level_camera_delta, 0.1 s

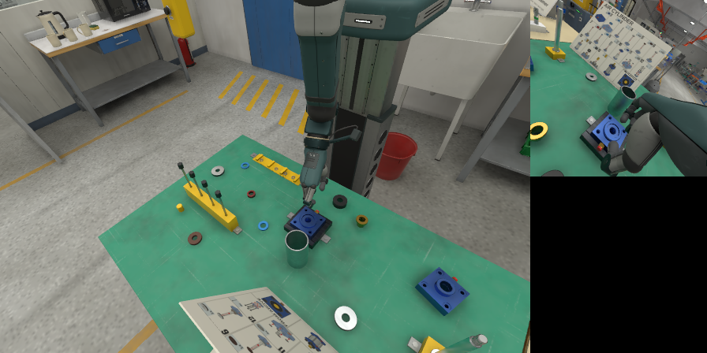R 84 545 425, 14 99 -9, -55 1 -84, 24, tips 16 20 106, 16 74 107, 6 44 75. Base. Camera 645, -8 72 69, 99 11 0

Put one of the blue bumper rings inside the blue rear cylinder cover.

R448517500498517498501t500501500i500500500m500500500
